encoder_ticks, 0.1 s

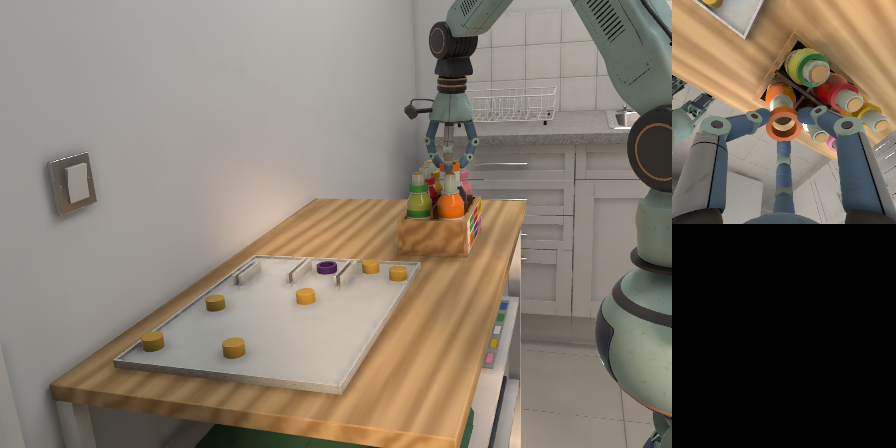R joints 42 22 98 6 52 39, 384 -344 197, 6 -4 -100, 10 -99 5, 36, tips 0 -26 146, 22 13 146, -23 13 146. Torso joints 304. Base. Camera 127 1021 478, 34 -90 -28, -94 -34 -8
2530,2301,3160,2115,2636,2490,36,0,-26,146,22,13,146,-23,13,146,304,0,0,2048

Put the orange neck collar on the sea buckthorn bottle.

2529,2304,3163,2115,2631,2490,22,0,-15,142,8,4,140,-9,6,141,304,0,0,2048
